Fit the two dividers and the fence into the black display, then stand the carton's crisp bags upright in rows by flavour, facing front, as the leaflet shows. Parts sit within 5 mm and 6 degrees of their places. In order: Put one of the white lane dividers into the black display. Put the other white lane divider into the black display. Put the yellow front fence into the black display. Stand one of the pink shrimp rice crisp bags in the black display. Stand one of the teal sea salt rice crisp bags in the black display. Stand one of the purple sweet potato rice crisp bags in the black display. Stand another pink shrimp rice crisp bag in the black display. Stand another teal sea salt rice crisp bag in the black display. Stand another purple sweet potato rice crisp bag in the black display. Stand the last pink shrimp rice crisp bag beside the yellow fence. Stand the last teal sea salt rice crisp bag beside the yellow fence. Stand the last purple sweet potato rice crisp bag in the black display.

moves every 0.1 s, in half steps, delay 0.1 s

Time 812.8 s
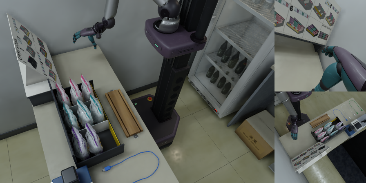C550 R434717516480598502403479512096t515480618i521614619m504614621r488615617l472612597e490589537

hold
B498500500
B492500500
B482500500
B472500500
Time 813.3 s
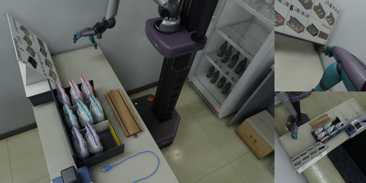C550 R435717517480598502403480512096t515480618i521614619m504614621r488615617l472612597e491589538

B462500500
B453500500
B446500499
B441500499
B436500500
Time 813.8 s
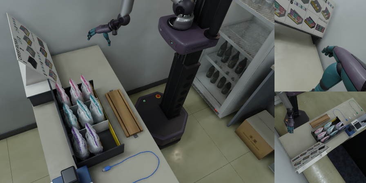C550 R458717527480598502403479512096t515480618i521614619m504614621r488615617l472612597e511589547

R501500498 B434500500
Re499504504 B433500500
B434500500
B437500500
B441500499
